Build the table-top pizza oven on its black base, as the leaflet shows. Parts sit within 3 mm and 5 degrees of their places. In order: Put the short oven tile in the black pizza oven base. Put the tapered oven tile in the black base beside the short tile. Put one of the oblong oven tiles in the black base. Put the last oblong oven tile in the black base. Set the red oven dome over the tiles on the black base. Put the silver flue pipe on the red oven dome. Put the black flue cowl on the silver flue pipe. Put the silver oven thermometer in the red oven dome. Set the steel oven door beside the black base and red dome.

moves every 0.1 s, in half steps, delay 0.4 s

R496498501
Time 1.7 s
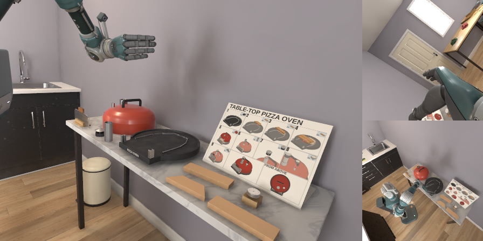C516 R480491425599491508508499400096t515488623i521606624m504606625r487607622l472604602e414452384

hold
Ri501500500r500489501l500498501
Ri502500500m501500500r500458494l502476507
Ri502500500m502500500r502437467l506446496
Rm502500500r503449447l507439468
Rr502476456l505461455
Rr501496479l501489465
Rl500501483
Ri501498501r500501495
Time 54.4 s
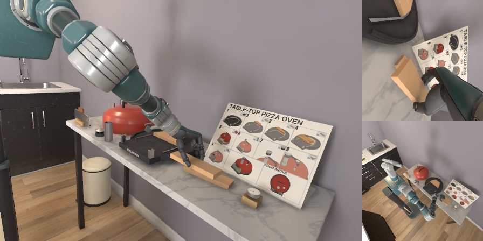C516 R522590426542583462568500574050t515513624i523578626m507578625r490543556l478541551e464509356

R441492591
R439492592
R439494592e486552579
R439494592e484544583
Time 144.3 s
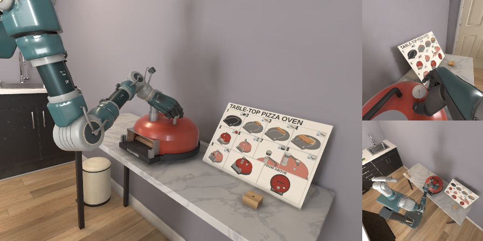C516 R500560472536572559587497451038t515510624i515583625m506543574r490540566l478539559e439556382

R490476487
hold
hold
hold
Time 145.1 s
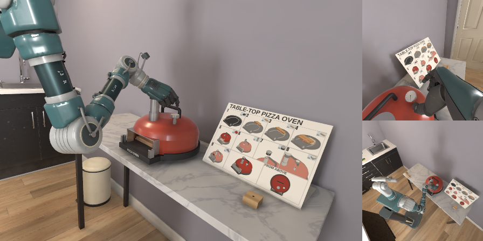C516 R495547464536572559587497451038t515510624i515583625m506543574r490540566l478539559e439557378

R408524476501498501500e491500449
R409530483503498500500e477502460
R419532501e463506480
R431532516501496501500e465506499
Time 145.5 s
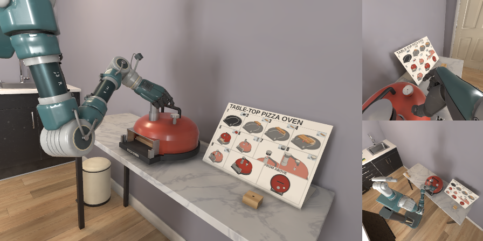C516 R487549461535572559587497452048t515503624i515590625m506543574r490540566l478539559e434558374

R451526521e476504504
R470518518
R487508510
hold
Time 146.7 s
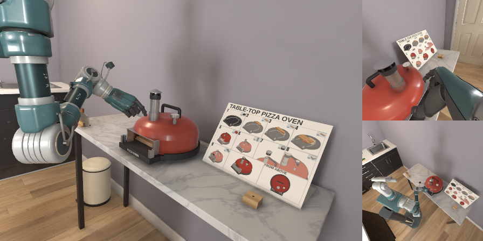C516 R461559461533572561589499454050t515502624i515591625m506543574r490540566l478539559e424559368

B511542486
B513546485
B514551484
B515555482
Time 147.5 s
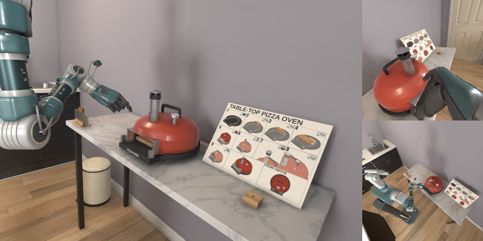C516 R440559478538572559585498447050t515502624i515591625m506543574r490540566l478539559e396559388

B519568478
B519569478
B519569478
B519568478
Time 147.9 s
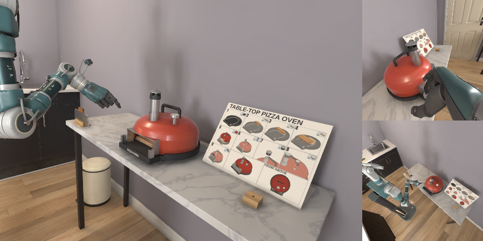C516 R426559490541572556582498442050t515502624i515591625m506543574r490540566l478539559e380559400

B519566479
B518564479
B517562480
B516559481
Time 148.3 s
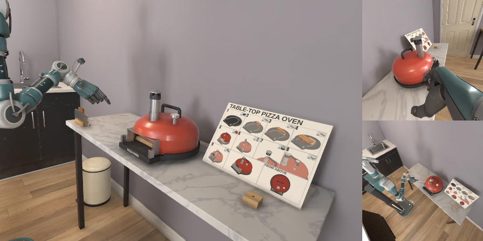C516 R408559508545572553577498436050t515502624i515591625m506543574r490540566l478539559e353559425

B515555482
B513550483
B512545485
B511540487
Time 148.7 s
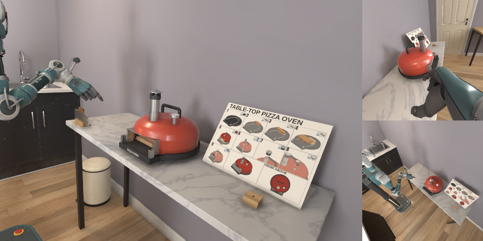C516 R397559522548572551574498432050t515502624i515591625m506543574r490540566l478539559e339559439

B510535489
B508529491
B506523493
B504516495
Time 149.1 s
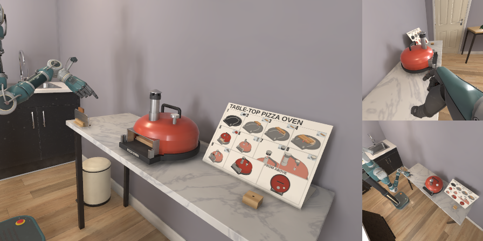C516 R386559536551572548570498429050t515502624i515591625m506543574r490540566l478539559e322559459

B502509497
hold
hold
hold
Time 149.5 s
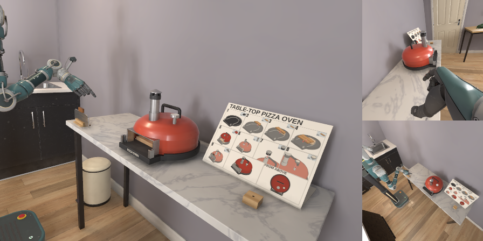C516 R381559543552572547568498427050t515502624i515591625m506543574r490540566l478539559e315559467

hold
hold
R477506508
R459514513
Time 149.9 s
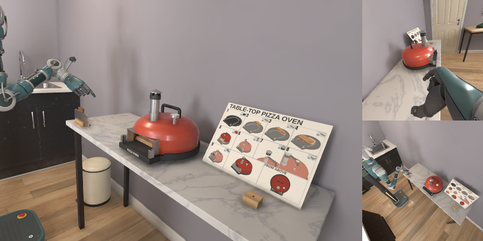C516 R381559543552572547568499427050t515502624i515591625m506543574r490540566l478539559e315559467

R439520518501498499500
R426524523e463500497
R417528524501498501500e460500500
R414530527501498501500e456500501
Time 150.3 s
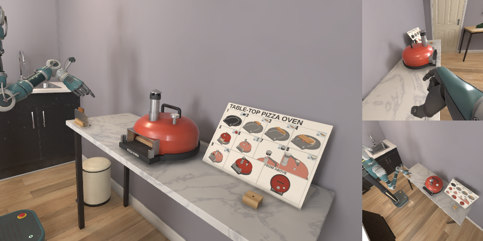C516 R377560545552572547568498427050t515502624i515591625m506543574r490540566l478539559e312560468

R415530528501496499500e456498504
R421530528e460496506
R443532525501498501500e473498507
R472536523501498501500
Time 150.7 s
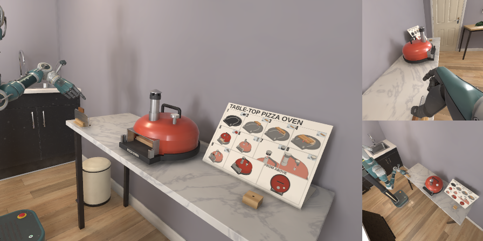C516 R360566550551571548569499428050t515502624i515591625m506543574r490540566l478539559e303560468

R493534518
R504526513
R504514507
R501504501
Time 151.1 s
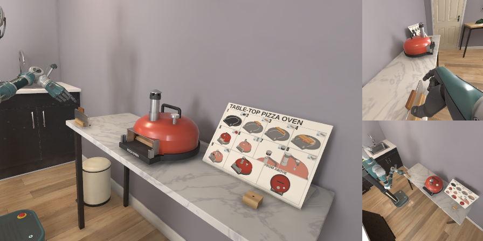C516 R348573555551570550571499429050t515502624i515591625m506543574r490540566l478539559e297559470

hold
hold
hold
hold
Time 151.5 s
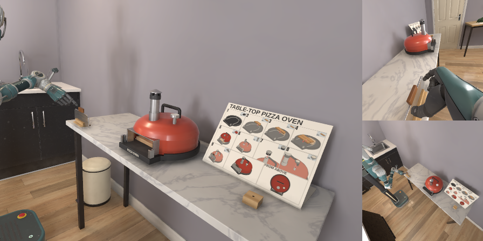C516 R349577557550570550571500429050t515502624i515591625m506543574r490540566l478539559e297559471

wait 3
R511516508
R523532517500500497500
R525536523
R521532521
R518526521
R513522518
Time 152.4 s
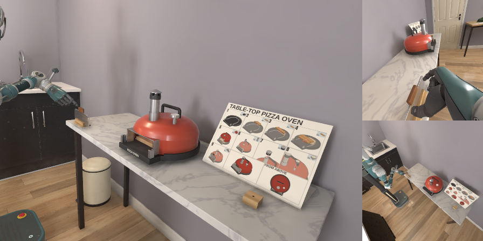C516 R351579558551570550571499429050t515502624i515591625m506543574r490540566l478539559e299559472

R507514510
hold
hold
Rt499504500i500497500
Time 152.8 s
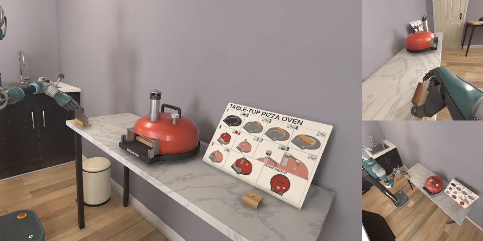C516 R356586563551570550571499429050t515502624i515591625m506543574r490540566l478539559e301560476

Rt499509500i500492500
Rt500513500i500488500
Rt500512500i500488500
Rt501503500i501497500
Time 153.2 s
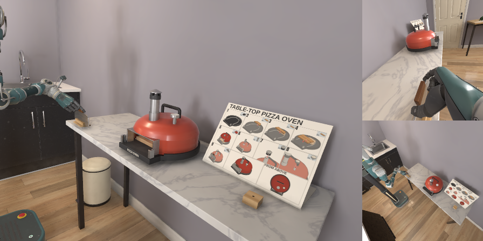C516 R357587564551570550571499429050t515502624i515591625m506543574r490540566l478539559e302560476

Rt501519498i502481498m500500498r500500498l501500498
Rt503536492i504465492m500500497r500500497
Rt504544487i505458486m500500497l501500497
R497496500m500500497r500500497
R497480500t504547485i505455484m500500497r500500497l501500497e508500500
R496462499m500500497
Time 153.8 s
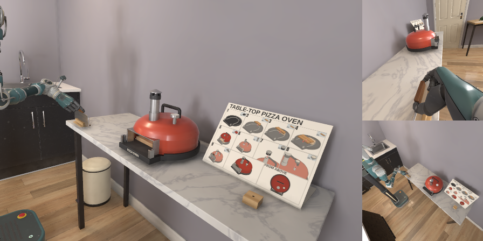C516 R357587564551570550571499429036t515512624i515581626m506543573r490540565l479539559e301560476

R490452493t506544486i504456485m500500497r500500497l500500498
R482452487t506541488i503460488m500500497l500500498
R479460484t506536490i504464490m500500497r500501497
R482470484t503533492i505468492m500500497l500501498
R489484492t502529494i505472494
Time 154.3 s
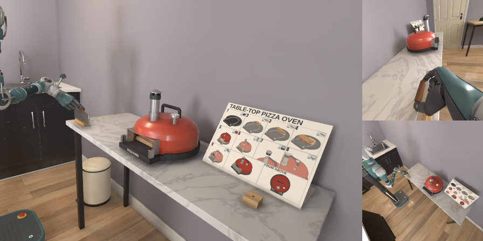C516 R356582563551570550571499429034t513513624i516581626m506543568r490540561l480539555e302560476

Rt501527495i504474495m500501498r499501498
Rt501526495l500501499
Rt501527495m500501499r499501499
R500498497t503532493i503468493r500502499l500501499
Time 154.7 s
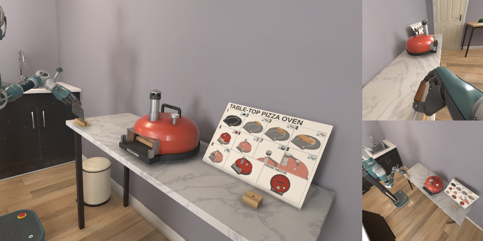C516 R353574560551570550571499429035t516513625i514581625m506543565r490541558l479540552e300560474

R507496490499498499500t504538490i504463490
R517494483t504541488i504461488l500501500
R527492473t505541488
R537490466e524500470
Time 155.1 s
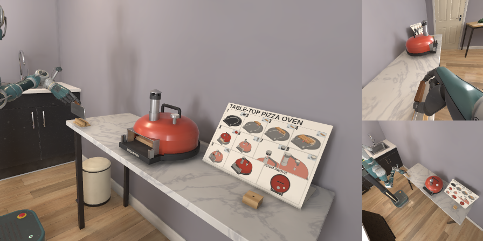C516 R353574560551570550571499429035t514512624i515581625m506545563r490542556l478541551e300560474

R548486455500500500500t504539489i506462489e533498462
R558484448t503536491i506464491e548496452
R566482439t502534492i506467492e554492443
R574482432t501531493i505469493e549486439
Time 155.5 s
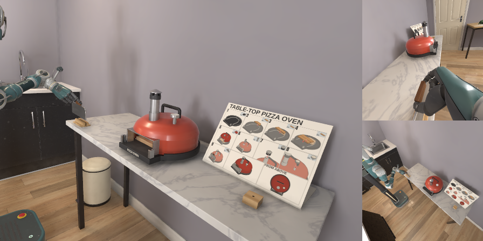C516 R358574556551570550571498430035t515513624i513581625m506545563r490543556l478542551e303560469

R578480428t502530494i504471494e545482435
R579478429499498499500e545478435
R581478428e542474435
R579480426t503531493i503470493e540468435
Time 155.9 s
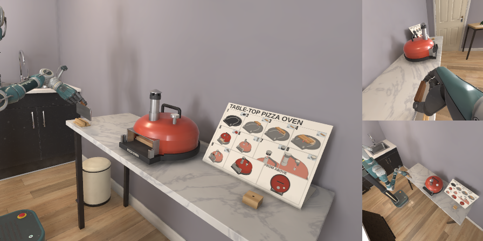C516 R372570544551570550571499430035t515513625i515581625m506545563r490543556l478542551e314558457

R579478426t504534492i503467492e541464436
R581478428t504538490i503463490e540460438
R581478428t505540489i504461489e537458441
R581480428e533456442
